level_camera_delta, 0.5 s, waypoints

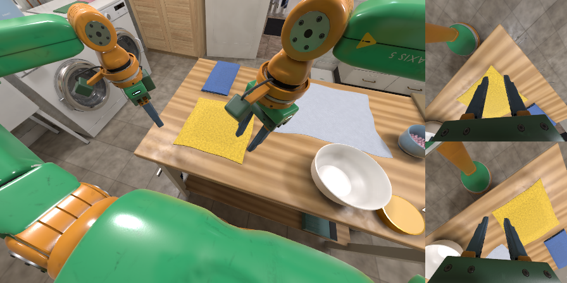R 79 289 183, -11 99 3, -53 -8 85, 35. L -165 327 282, 9 99 6, -53 0 85, 35. Camera 464, 0 85 52, 100 0 0

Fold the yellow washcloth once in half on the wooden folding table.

R508576519500568510500 L533560497509569492500
